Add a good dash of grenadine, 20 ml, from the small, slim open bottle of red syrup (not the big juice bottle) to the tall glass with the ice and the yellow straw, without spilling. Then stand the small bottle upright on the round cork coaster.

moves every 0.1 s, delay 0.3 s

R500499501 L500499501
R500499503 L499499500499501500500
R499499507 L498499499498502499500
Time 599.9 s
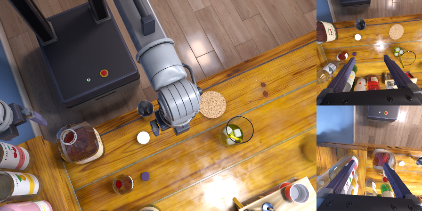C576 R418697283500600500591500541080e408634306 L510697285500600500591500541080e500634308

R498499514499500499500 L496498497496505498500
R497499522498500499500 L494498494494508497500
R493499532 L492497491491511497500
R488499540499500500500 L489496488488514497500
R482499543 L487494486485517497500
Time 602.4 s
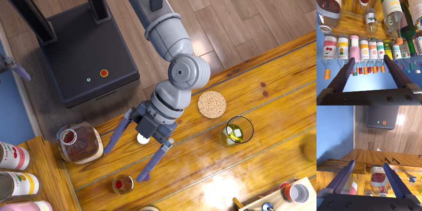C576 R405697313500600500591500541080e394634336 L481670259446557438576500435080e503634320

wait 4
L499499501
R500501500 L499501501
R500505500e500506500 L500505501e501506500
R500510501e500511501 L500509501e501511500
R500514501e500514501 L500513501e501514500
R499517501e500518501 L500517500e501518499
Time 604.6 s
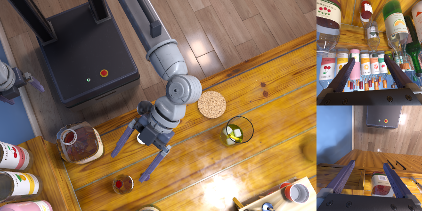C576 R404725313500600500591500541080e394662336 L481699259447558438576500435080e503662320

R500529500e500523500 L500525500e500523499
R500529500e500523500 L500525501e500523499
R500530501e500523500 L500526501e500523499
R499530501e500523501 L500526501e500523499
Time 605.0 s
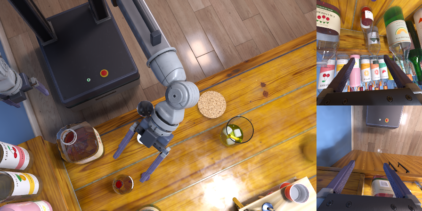C576 R405735313500600500591500541080e394672336 L482709259447558438576500435080e503672320

R499530501e500523500 L499525500e500523499
R500530500e500523500 L499525500e500523499
R500529500e500523500 L500525501e501523499
R500529500e500523500 L500525501e501523500
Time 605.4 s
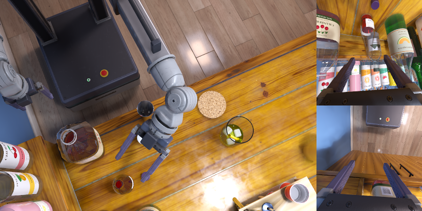C576 R404746313500600500591500541080e394682336 L481720259447558438576500435080e503682320

R500528501e500523500 L500524501e501523500
R500529501e500523501 L500525500e501523499
R500529500e500523500 L500525500e501523499
R500529500e500523500 L500525500e500523499
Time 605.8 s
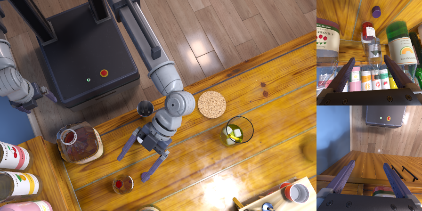C576 R405755313500600500591500541080e394692336 L481729259447558438576500435080e503692320

R499529500e500523500 L499525501e500523499
R499528501e500523501 L500524501e500523500
R500529501e500523501 L500525501e500523499
R500529500e500523500 L500525500e501523499
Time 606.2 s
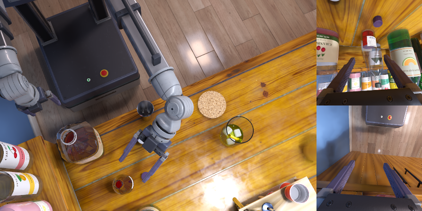C576 R405765313500600500591500541080e394702336 L481739259447558438576500435080e503702320

R500526500e500523500 L500523500e501523499
R500522500e500523500 L500519500e502523501
R500517501e500518501 L500514501e502518501
R500511501e500512501 L500509501e501512500
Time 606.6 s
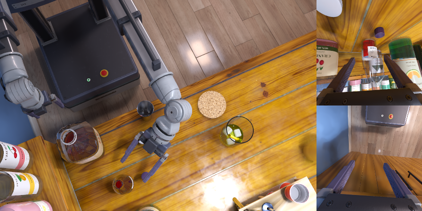C576 R404775313500600500591500541080e394712336 L481748259447558438576500435080e503712320

Re500506501 L500504501e501506500
R500501500
hold
L499499500
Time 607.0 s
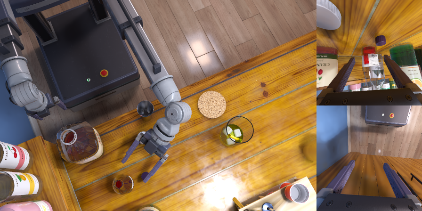C576 R405780313500600500591500541080e394718336 L482753259446557437576500435080e504718321

hold
hold
L498499498
L496499496
L491499491
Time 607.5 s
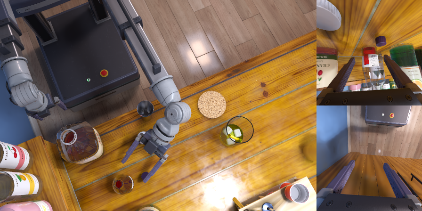C576 R405780313500600500591500541080e394718336 L481753259446557437576500435080e503718321

L487499486
L483499482
L482499481
L484498482
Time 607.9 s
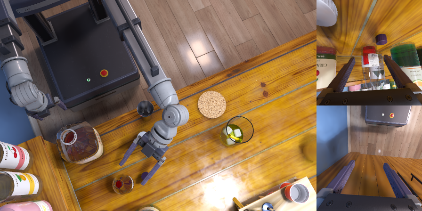C576 R405780313500600500591500541080e394718336 L477753255446557437576500435080e501718317

L486498484
L489498488
L491499491
L493499494
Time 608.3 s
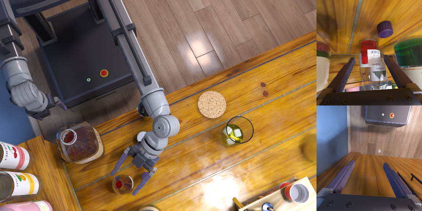C576 R405780313500600500591500541080e394718336 L472753248446557437576500435080e495718310

L496499496
hold
hold
L500498501500500500466
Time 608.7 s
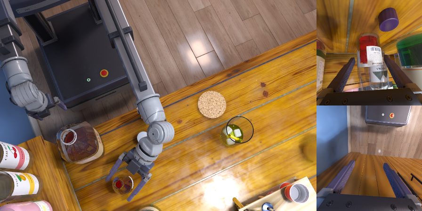C576 R405780313500600500591500541080e394718336 L469753245447557437576500435080e493718307

hold
hold
hold
hold
hold
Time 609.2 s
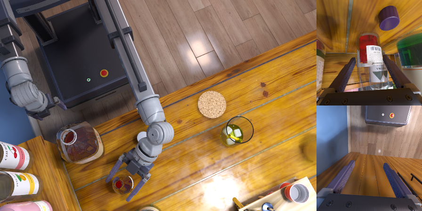C576 R405780313500600500591500541080e394718336 L469753245446557437576500435063e493718307

hold
hold
R499497501 L500496500
R499490501e500491501 L500490500e501491499
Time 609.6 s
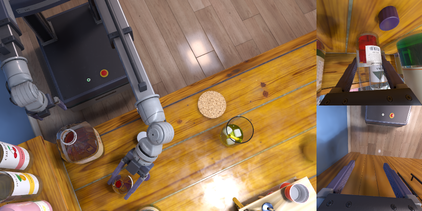C576 R405780313500600500591500541080e394718336 L469753245446557437576500435059e493718307

R500481501e500483500 L500481501e501483500
R500476500e500478500 L500475501e501478500
R500477500e500478500 L500476501e501478500
R500483501e500484500 L500482501e501484500
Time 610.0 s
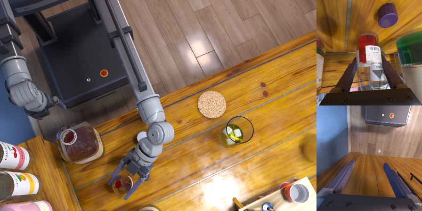C576 R404777313500600500591500541080e394714336 L469750245446557437576500435058e493714307

R500492501
hold
hold
hold
